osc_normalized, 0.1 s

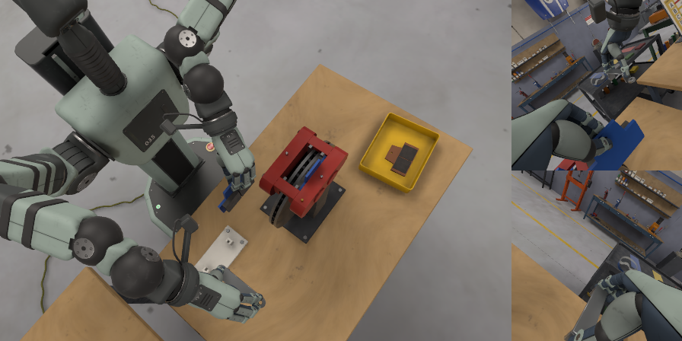R 569 -159 360, 0 30 -95, 100 1 1, 70, tips 11 -1 105, 17 82 106, 3 82 107, -10 80 102. L 440 -19 362, 11 -32 -94, -97 19 -17, 0, tips 13 -32 105, 18 -45 106, 4 -43 105, -11 -40 102. Base. Camera 671 -116 1010, -31 21 -93, 77 62 -12

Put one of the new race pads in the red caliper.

[0.000, 0.000, 0.000, 0.000, 0.000, 0.000, -0.37, 0.000, 0.000, 0.000, 0.000, 0.000, 0.000, 0.000, 0.000, 0.000, 0.000, 0.000, 0.000, 0.054, 0.132, 0.009, 0.002, -0.005, -0.015, 1.00, 0.000, 0.000, 0.000, 0.000, 0.000, 0.000, 0.000, 0.000, 0.000, 0.000, 0.000, 0.000, 0.000, 0.000, 0.000]
